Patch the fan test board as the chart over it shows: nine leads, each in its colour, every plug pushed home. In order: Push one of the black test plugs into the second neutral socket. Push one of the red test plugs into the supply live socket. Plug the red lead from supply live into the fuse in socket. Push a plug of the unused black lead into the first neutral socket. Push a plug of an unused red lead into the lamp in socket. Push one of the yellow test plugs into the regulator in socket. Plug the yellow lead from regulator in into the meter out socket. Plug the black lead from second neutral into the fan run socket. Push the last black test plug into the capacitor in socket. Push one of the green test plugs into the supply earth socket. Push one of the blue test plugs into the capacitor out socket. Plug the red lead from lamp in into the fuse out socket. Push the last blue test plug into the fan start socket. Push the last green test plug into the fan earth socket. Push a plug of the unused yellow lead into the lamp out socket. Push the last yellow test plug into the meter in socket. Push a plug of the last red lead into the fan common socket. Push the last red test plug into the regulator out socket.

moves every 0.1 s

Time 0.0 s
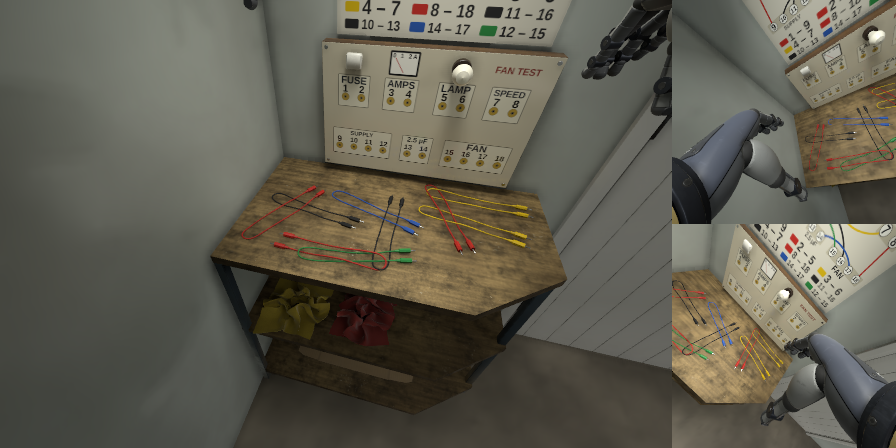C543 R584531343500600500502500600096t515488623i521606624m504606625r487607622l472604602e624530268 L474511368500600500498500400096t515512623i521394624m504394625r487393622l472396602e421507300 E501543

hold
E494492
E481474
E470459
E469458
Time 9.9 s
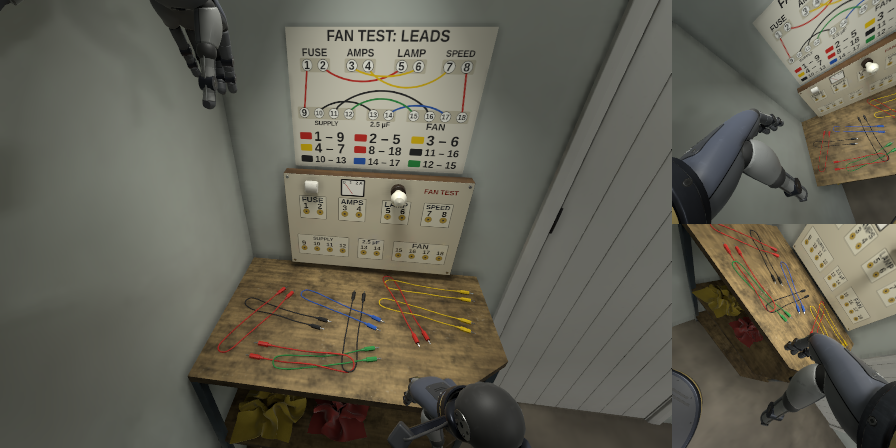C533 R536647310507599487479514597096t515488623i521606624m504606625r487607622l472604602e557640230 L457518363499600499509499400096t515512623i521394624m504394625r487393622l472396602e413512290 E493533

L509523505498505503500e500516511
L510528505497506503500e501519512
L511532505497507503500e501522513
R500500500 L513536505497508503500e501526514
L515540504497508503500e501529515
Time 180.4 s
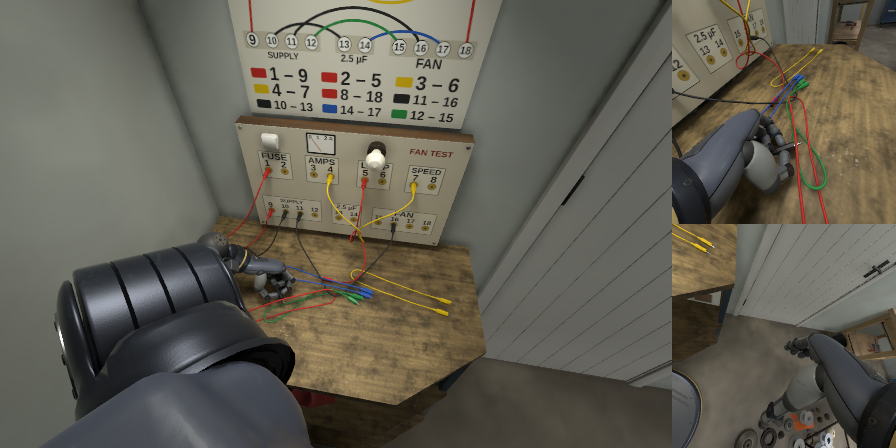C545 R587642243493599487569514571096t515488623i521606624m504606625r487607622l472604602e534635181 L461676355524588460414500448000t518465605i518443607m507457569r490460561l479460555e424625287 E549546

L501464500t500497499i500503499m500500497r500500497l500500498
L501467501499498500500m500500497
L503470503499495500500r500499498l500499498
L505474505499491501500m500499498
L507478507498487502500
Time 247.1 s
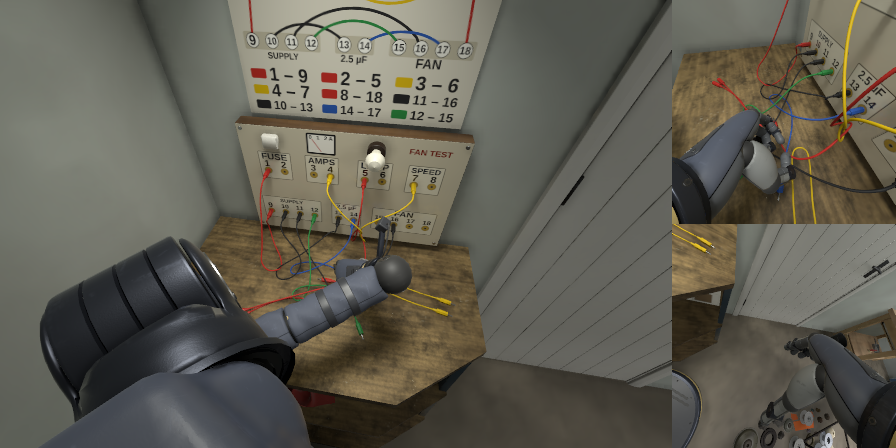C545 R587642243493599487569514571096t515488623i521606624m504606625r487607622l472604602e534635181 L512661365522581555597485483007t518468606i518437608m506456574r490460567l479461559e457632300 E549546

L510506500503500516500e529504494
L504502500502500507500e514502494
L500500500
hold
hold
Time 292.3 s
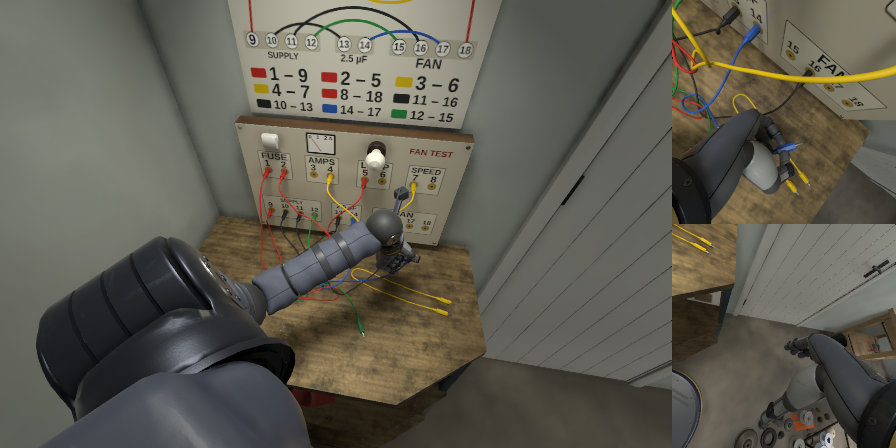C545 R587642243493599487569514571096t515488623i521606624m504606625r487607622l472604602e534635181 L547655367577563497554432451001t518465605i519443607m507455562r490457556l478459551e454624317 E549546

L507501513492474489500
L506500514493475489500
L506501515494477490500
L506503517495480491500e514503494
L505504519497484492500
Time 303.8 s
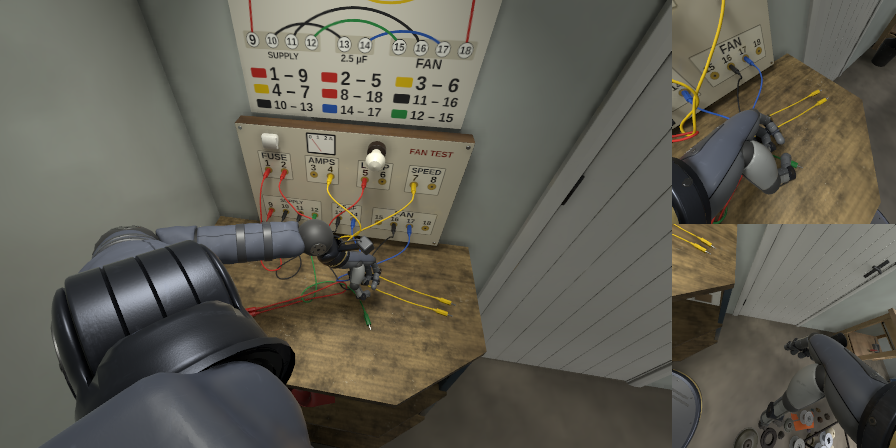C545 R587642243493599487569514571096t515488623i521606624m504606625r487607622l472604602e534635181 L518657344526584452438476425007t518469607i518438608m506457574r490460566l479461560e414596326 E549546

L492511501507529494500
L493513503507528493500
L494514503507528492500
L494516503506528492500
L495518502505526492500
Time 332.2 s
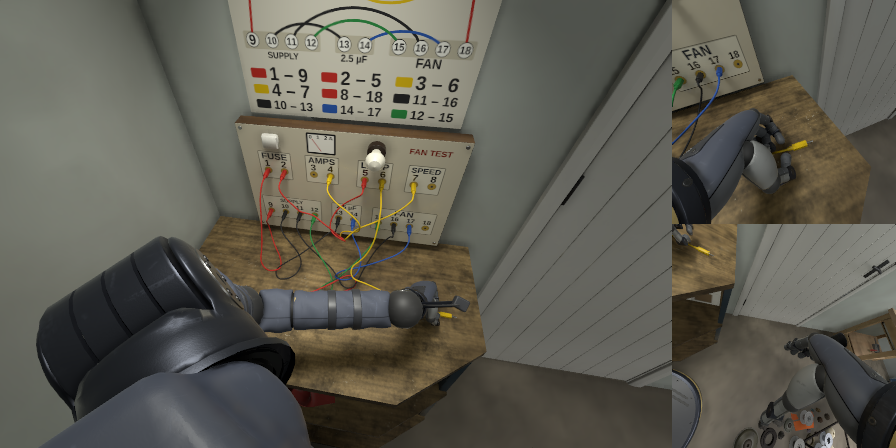C545 R587642243493599487569514571096t515488623i521606624m504606625r487607622l472604602e534635181 L561673341545589490478500402007t518469607i518437608m506457574r490460566l479461559e452624316 E549546

L519516506
L519518505
L513516504
L505514502
L501511500
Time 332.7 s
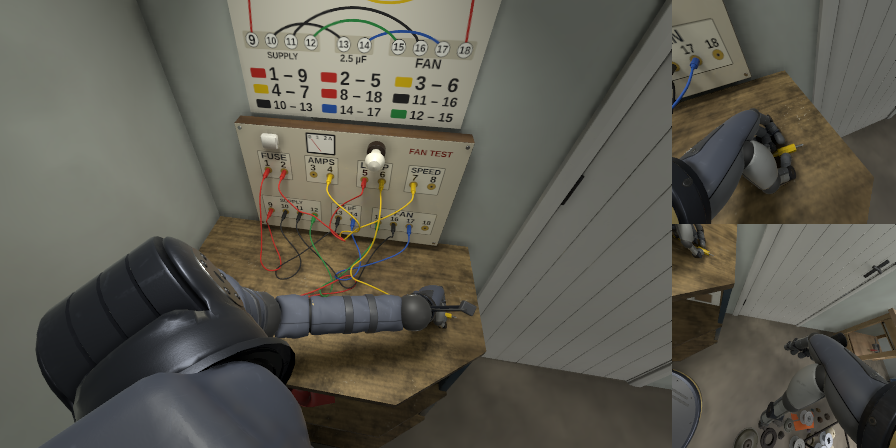C545 R587642243493599487569514571096t515488623i521606624m504606625r487607622l472604602e534635181 L568682343546588489477500403007t518469607i518437608m506457574r490460566l479461559e460626314 E549546

Le500499501
L499502500500501500500
hold
Lt499500500
Lt499496500i500504500
L500501500i500505500
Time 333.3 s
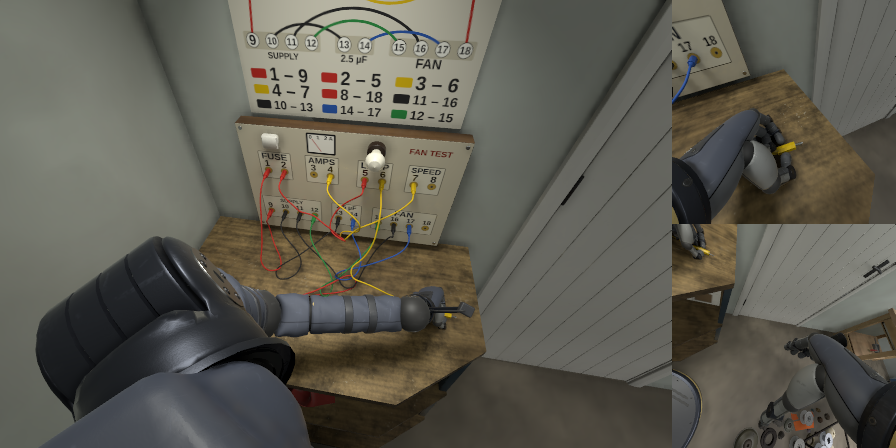C545 R587642243493599487569514571096t515488623i521606624m504606625r487607622l472604602e534635181 L568683343546588489476500403006t518468607i518438608m506457574r490460566l479461559e461626315 E549546

L500500500t499496500
Lt500501500i500501500
L500501500t500499498i501503498m500500499
Lt500495497i501506497m500500497r500500497l500500498
Lt500495497l501500497
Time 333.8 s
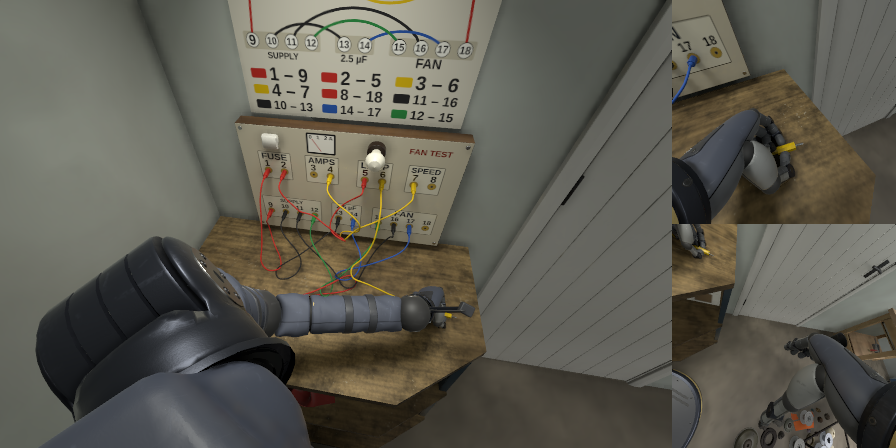C545 R587642243493599487569514571096t515488623i521606624m504606625r487607622l472604602e534635181 L568683343546588489476500403002t518466606i519442607m506457573r490460565l479461559e461626315 E549546

Lt500497499i500504499m500500497r500500497
L500498500m500500497r500500497l501499497
L500485500m500500497r500500497
L499471500500499500500m500500497l500500498
L493465501500497500500m500500497r500499498l500500498
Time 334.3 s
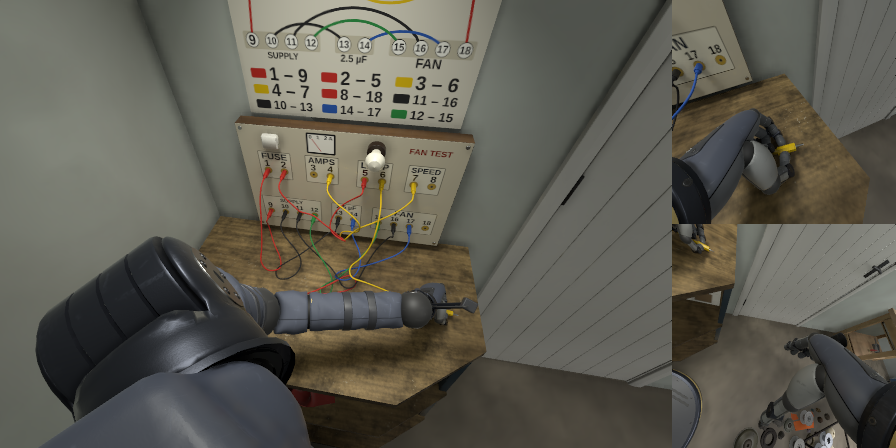C545 R587642243493599487569514571096t515488623i521606624m504606625r487607622l472604602e534635181 L568679343546588489476500403002t517466606i518443608m506457568r491460561l479460555e459625316 E549546

L486466503499494500500
L478469505497491500500t501496498m500499498r499499498l500499498e483494507
L471471507496488500500t501495498i501504498m500499498
L463473508495485500500t501494497i501505497m500499498r499499498
L457474510494482500500i501506496m500499498l500499499
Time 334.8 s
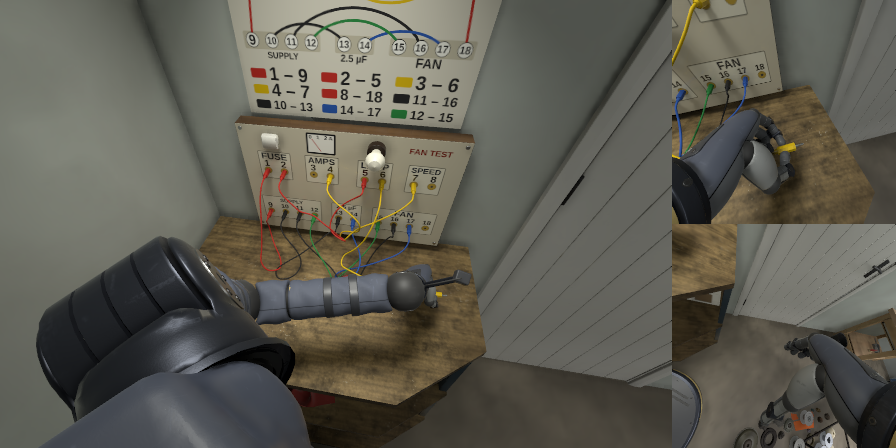C545 R587642243493599487569514571096t515488623i521606624m504606625r487607622l472604602e534635181 L555660346548588493495495400002t518466606i519443608m506456564r490459558l479459552e450623318 E549546

L451474511493479499500t500493497i501507496l500499499
L448473512493476499500t501492496r500499499l500499499e471492498
L447471513493475499500
L448469513493476498500i502508496r500499499
L450467513493476497500r500499499
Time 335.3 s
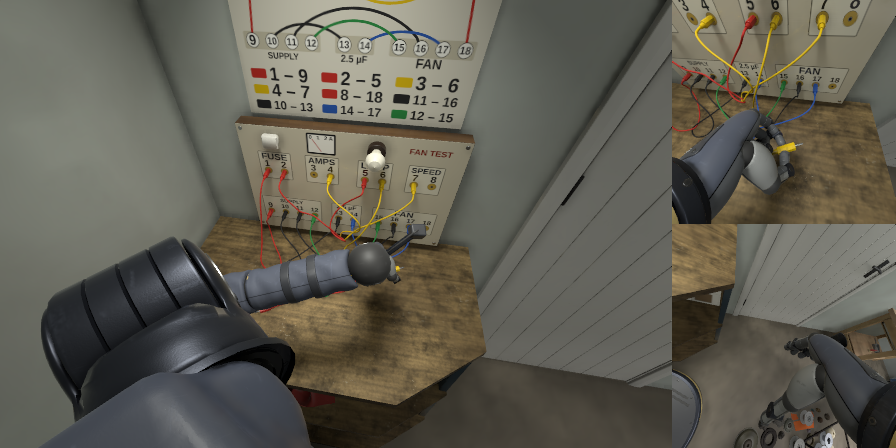C545 R587642243493599487569514571096t515488623i521606624m504606625r487607622l472604602e534635181 L528645353551586503536482408001t518465606i519443607m506455563r490458556l478458551e435619317 E549546

L451464513493475497500
L452463513494475497500e486494499
L453463513494476496500e488494499
L455466517494476495500e493497499
L457469522495475495500e498499501
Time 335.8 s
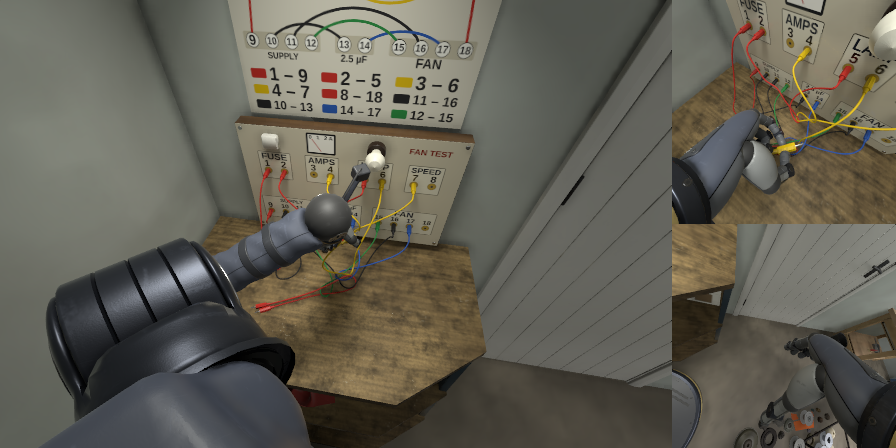C545 R587642243493599487569514571096t515488623i521606624m504606625r487607622l472604602e534635181 L503626361554583516569468435001t518465606i520443607m506455563r490457556l478458551e427616315 E549546

L460475528495475495500e494490509
L464480533496476494500e484477517
L470487537497478495500t501493497i500506497m500500499e479469521
L476494539497480495500t500496498i499504498e483470521
L483500540498483496500t500496499i499503499e493480516
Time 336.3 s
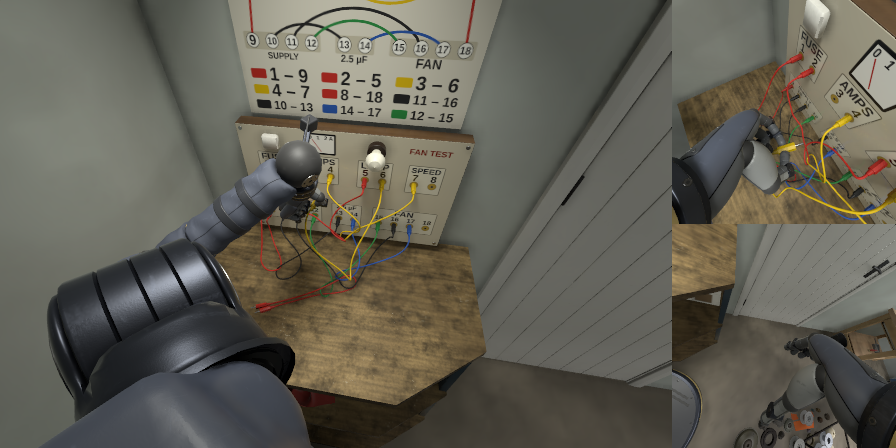C545 R587642243493599487569514571096t515488623i521606624m504606625r487607622l472604602e534635181 L485617379552579532585457470002t518465606i519443607m506455563r490457556l478458551e420605323 E549546

L489505539499487497500i500504499m500500501e503492511
L494509535500491498500t501495498i501505498e508498509
L497511531500494498500t501494497i501506497e508499508
L500511526500497499500t501493496i501507496
L502510521t501492496m500500499
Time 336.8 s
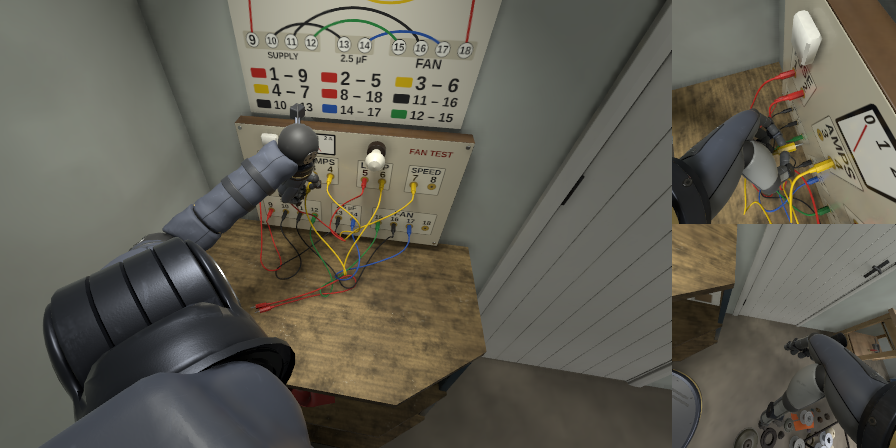C545 R587642243493599487569514571096t515488623i521606624m504606625r487607622l472604602e534635181 L482621397549578539587453484002t518465606i518443608m506455563r490457556l478458551e423602328 E549546

L502506513t501491496i502508496
L501502506t501493497i501507497
Lt501496498i501504498
Lt500497498i500503498m500500501
Lr500500501
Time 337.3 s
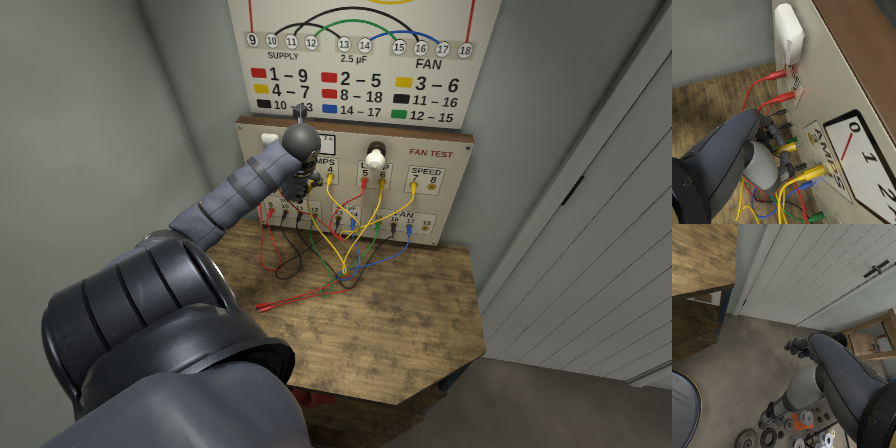C545 R587642243493599487569514571096t515488623i521606624m504606625r487607622l472604602e534635181 L483623401549578539587453484002t518466606i518443608m506455563r490457556l478458551e425602330 E549546

hold
L500500501t500495498i501505498m500500501l501501501
L500499504t500494497i501506497
L500498507m500500499r500500499l501500500
L500498507t501493497i501506497m500500499l500499499
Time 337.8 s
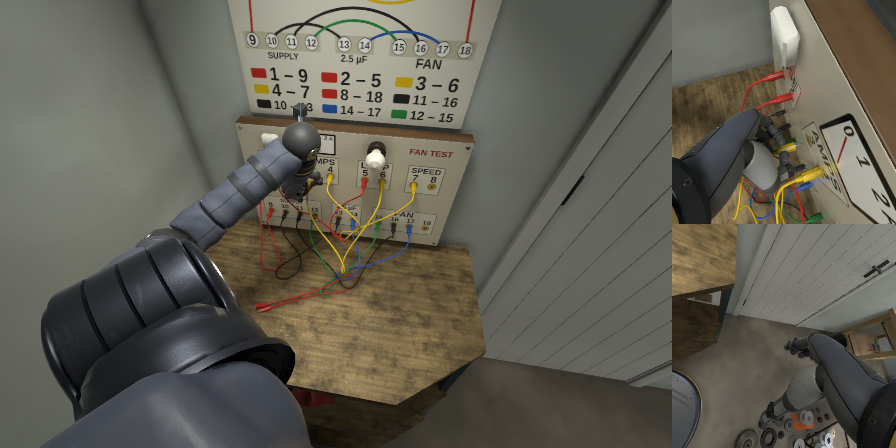C545 R587642243493599487569514571096t515488623i521606624m504606625r487607622l472604602e534635181 L483623403549578539587453484002t517465606i518443608m506455564r490457557l479459552e425601330 E549546

L500499505
L500500503
L501499503
hold
L501498502
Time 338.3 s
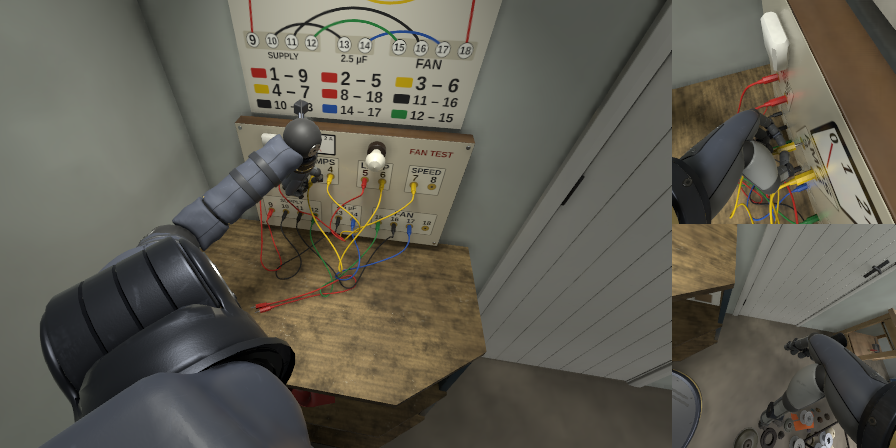C545 R587642243493599487569514571096t515488623i521606624m504606625r487607622l472604602e534635181 L483622405549578539587453484001t518465606i518443608m506455563r490457556l478458551e426601331 E549546

L501498502
L501498503501499500500
L501499503
L501499504502499499500
L501500504502499499500t501492497i502508496
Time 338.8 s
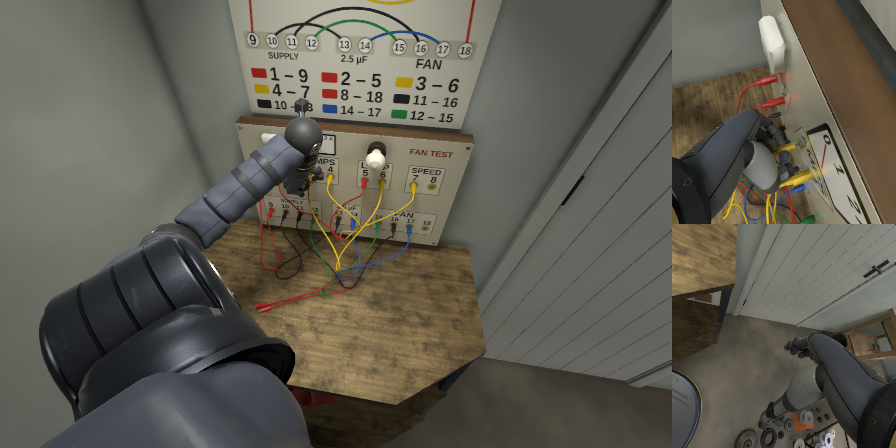C545 R587642243493599487569514571096t515488623i521606624m504606625r487607622l472604602e534635181 L483622406549577541587453485001t518465606i518443608m506455563r490457556l478458551e427601332 E549546

Lt501491496i502509495
Lt501490495i502511494
L500499501t501489494i502512493
Lt502487493i503513492
Li503514492
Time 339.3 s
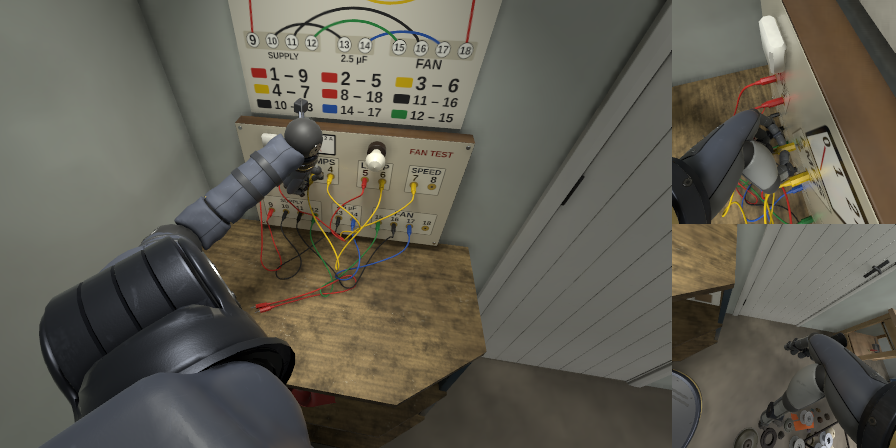C545 R587642243493599487569514571096t515488623i521606624m504606625r487607622l472604602e534635181 L483622407549576542587453485001t518465606i519443608m506455563r490457556l478458551e427601332 E549546

hold
hold
L501500504502499500500t502484491i504516490
L501500507503498500500t503478486i505521485
L501499508504498499500t503477485i505522484
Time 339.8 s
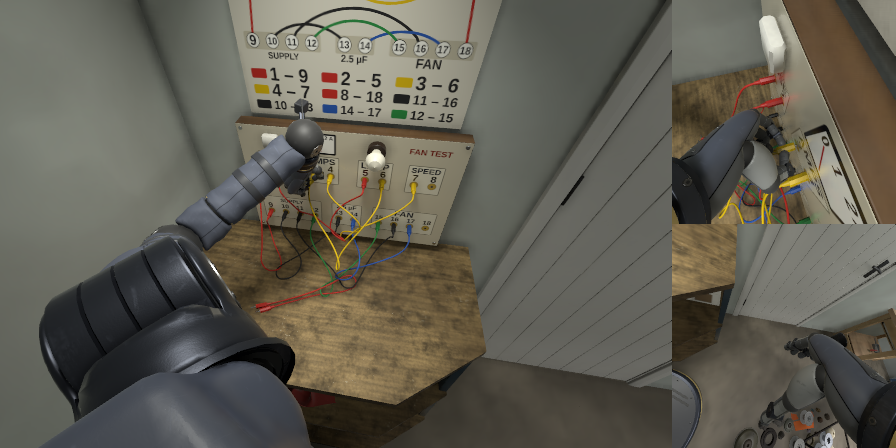C545 R587642243493599487569514571096t515488623i521606624m504606625r487607622l472604602e534635181 L483622408548576544587453485000t517464606i518443608m506455563r490457556l478458551e427601332 E549546

L502499510504498499500
L502499511504498499500i505523483
L501499511504498499500
L501500512
L501500512
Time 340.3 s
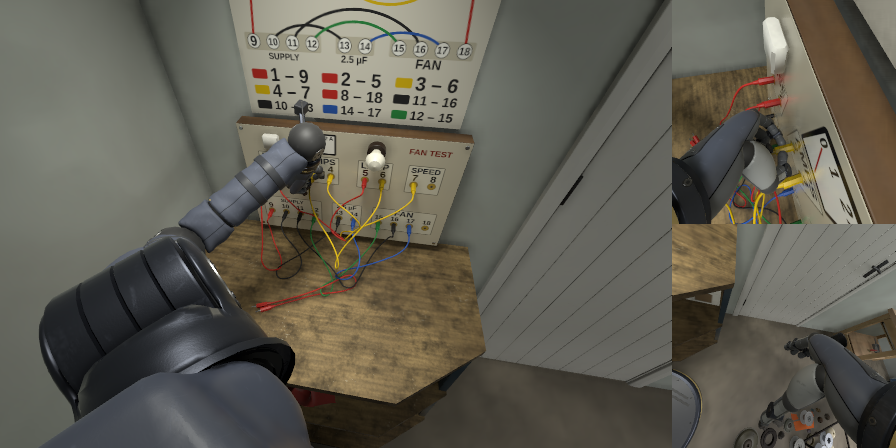C545 R587642244493599487569514571096t515488623i521606624m504606625r487607622l472604602e534635182 L484622411548572549587453485000t514464606i518442609m506455563r490457556l478458551e428602333 E549546

hold
hold
L500500505t504488494i503513493
L499499499500500500500t501500500i500501500
L494492486t500502500i500499500e489498495
L488485472499500500500t499503500i499497500e482498489
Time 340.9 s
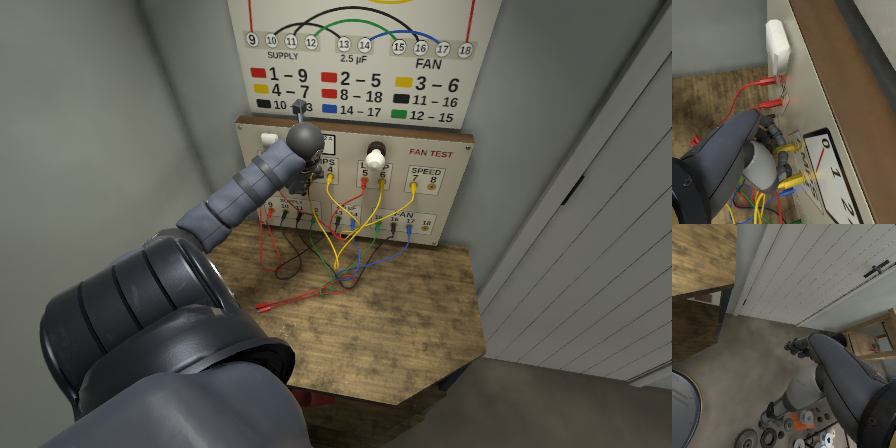C545 R587642243493599487569514571096t515488623i521606624m504606625r487607622l472604602e534635180 L483620407548572550587453486002t515465606i518441609m506455563r490457556l478458551e426602330 E549546

L486484457t499504501i500496499e480503481
L486487449t501502500i500496499m500501504r500502502l500501501e481508475
L488493445t502501500m500500506r500502506l501502505e483512471
L489497445t503501500m500500506r500500505l500502504e485513469
L490501444m500500506r500501503l501502504e486513466
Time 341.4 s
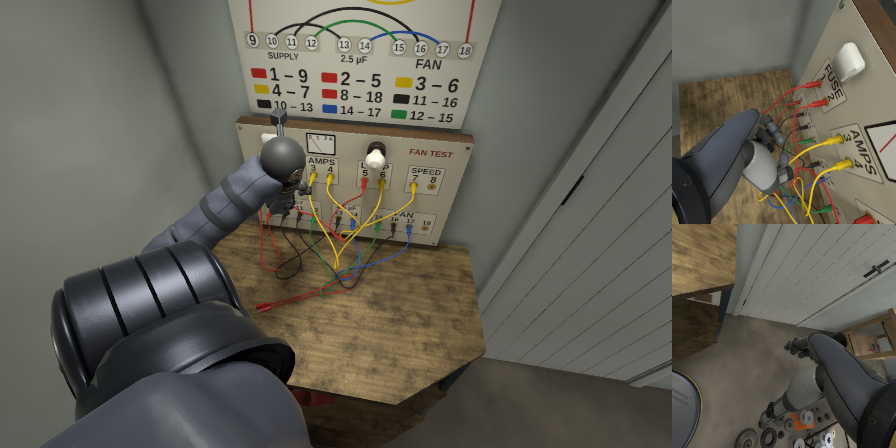C545 R587642243493599487569514571096t515488623i521606624m504606625r487607622l472604602e534635181 L476615385548572550587452486006t515467606i518437608m506456567r490459560l478460554e416606317 E549546

L492502446m500501505r500500502l500501504e483506469
L495501464m500501504r500500502l501501504e486499481
L498501486r500500502l500500503e493498494
Lr500500502
Lm500500501r500500502
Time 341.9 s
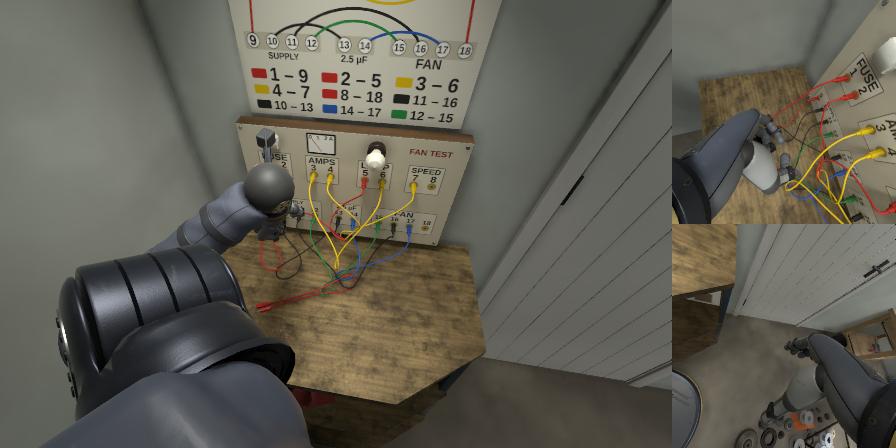C545 R587642243493599487569514571096t515488623i521606624m504606625r487607622l472604602e534635181 L473615367548573550587452486007t517468606i518437608m506457573r490459564l478461559e411607309 E549546

Lr500500502
hold
L500499498
L501501498500501500500
L503504498499504501500e502503497
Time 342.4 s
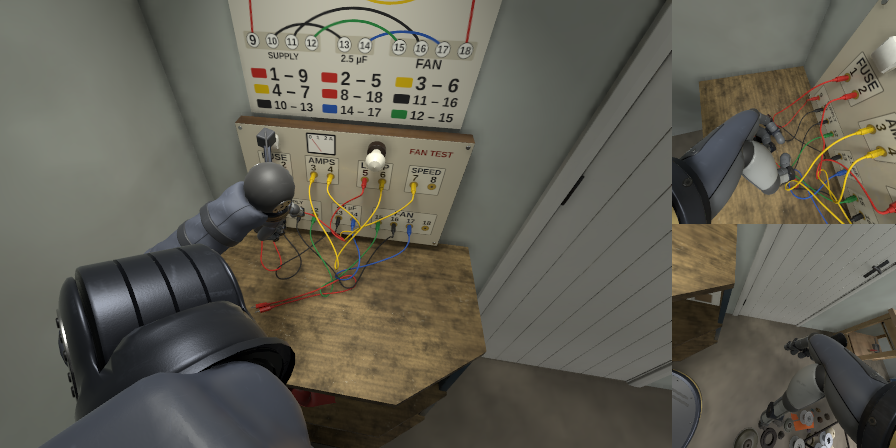C545 R587642243493599487569514571096t515488623i521606624m504606625r487607622l472604602e534635181 L474615366548573549587452485007t517469606i518437608m506457574r490459566l478461559e411607309 E549546

L505507497498507503500e503506496
L507509495497510504500e505507496
L509511492497513505500e505509493
L511513490496516506500e506511492
L513516488496519506500e508512490
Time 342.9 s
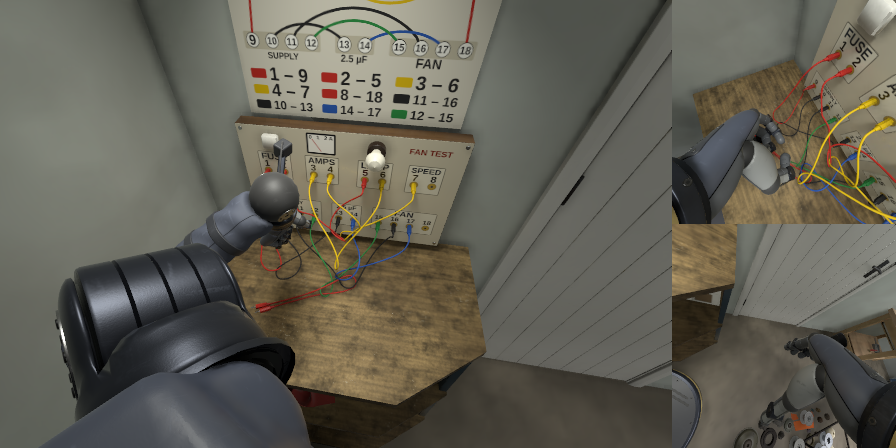C545 R587642243493599487569514571096t515488623i521606624m504606625r487607622l472604602e534635181 L478621363551579535586458470007t517469606i518437608m506457574r490459566l478461559e414612306 E549546

L515517486495522507500e509513489
L518518484495525507500e511514488
L519519482496527508500e513515487
L520519480496529508500e514516485
L522518479496531508500e516515485
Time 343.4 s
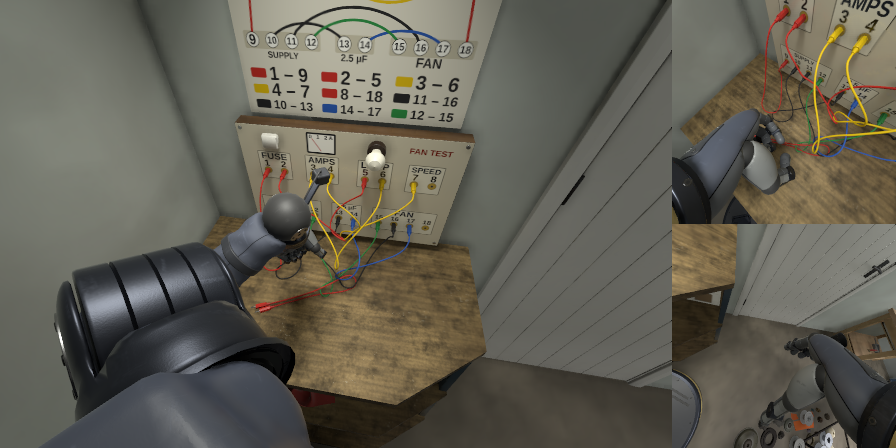C545 R587642243493599487569514571096t515488623i521606624m504606625r487607622l472604602e534635181 L487631352548588504569465436007t517469606i518437608m506457574r490459566l478461559e420619299 E549546

L523518478497532508500e517515484
L524517476498534508500e518516484
L525515475499535507500e519515483
L525514474500535507500e520514483
L525512475501536506500e521513483
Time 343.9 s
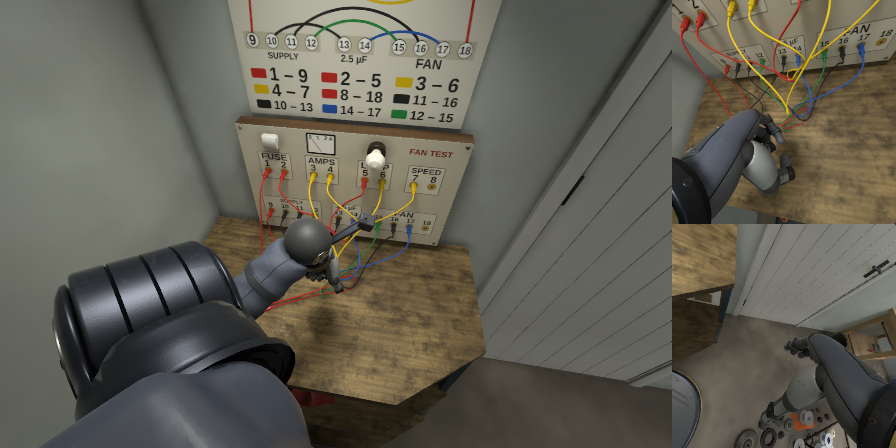C545 R587642243493599487569514571096t515488623i521606624m504606625r487607622l472604602e534635181 L499640338529593477523470408007t517469606i518437608m506457574r490459566l478461559e430627291 E549546

L525509476502536506500e521512483
L525507476504535505500e521510483
L524505478505534504500e521510484
L523504479505532504500e521509485
L522502481506530504500e520506486
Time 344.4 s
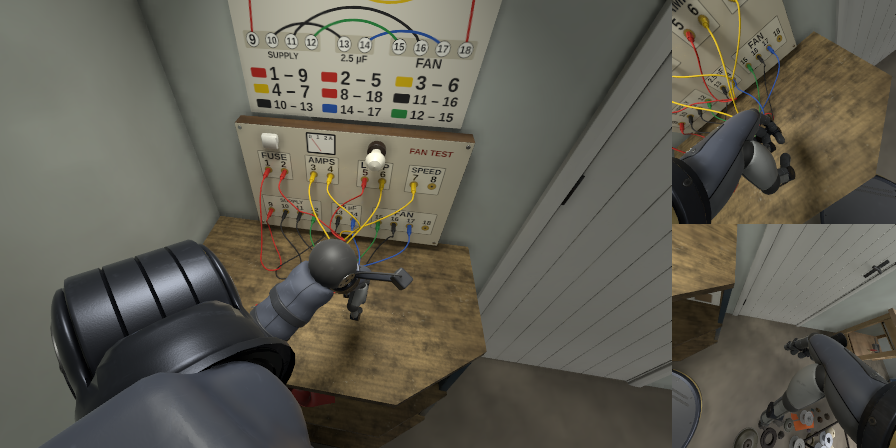C545 R587642243493599487569514571096t515488623i521606624m504606625r487607622l472604602e534635181 L511644326503596473466476409007t517469606i518437608m506457574r490459566l478461559e441632282 E549546

L521500483506528503500e519505487
L519499485506526502500e517504488
L517498487506523502500e515504489
L515498489506520502500e514503490
L513498491506517501500e512502491
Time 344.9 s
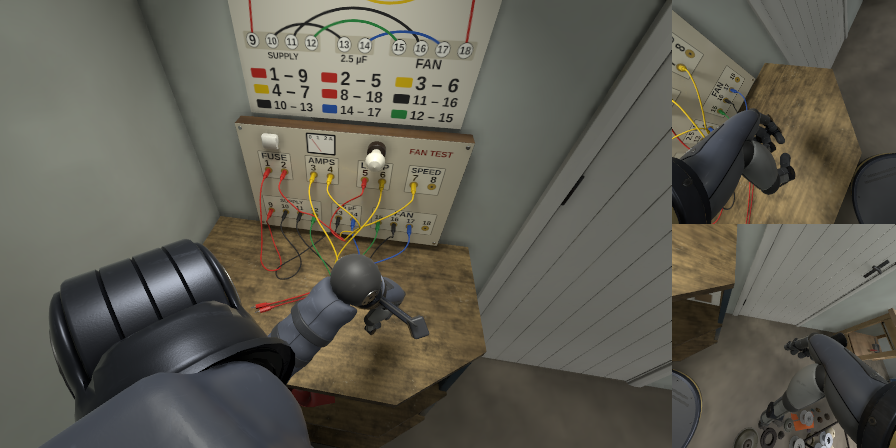C545 R587642243493599487569514571096t515488623i521606624m504606625r487607622l472604602e534635181 L520643319488598487429483431007t517469606i518437608m506457574r490459566l478461559e450635276 E549546

L511497493505514500500e509502493
L508497494504511500500e507501495
L505498496502507501500e505500497
L503499498501504500500e503500498
hold
